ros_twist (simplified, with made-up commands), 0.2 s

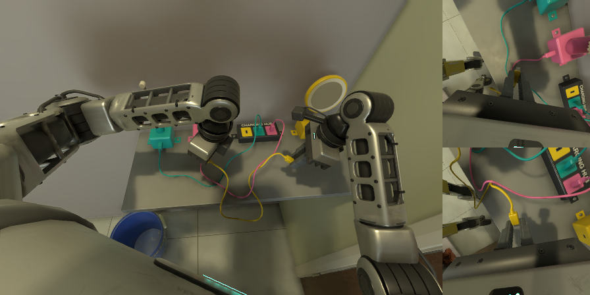R 446 -61 88, 0 31 -95, 99 15 5, 15. L 359 162 108, 3 22 -97, 99 -16 0, 11. Base. Camera 110 26 513, 57 21 -79, 35 -94 0

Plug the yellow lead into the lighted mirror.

right_twist: {linear: {x: -0.044, y: 0.109, z: 0.026}, angular: {x: 0.49, y: 0.17, z: -0.35}}
right_gripper: {position: 0.000}
left_twist: {linear: {x: 0.018, y: -0.025, z: 0.007}, angular: {x: 0.00, y: 0.00, z: -0.07}}
left_gripper: {position: 0.000}
cmd_vel: {linear: {x: 0.000, y: 0.000}, angular: {z: 0.00}}
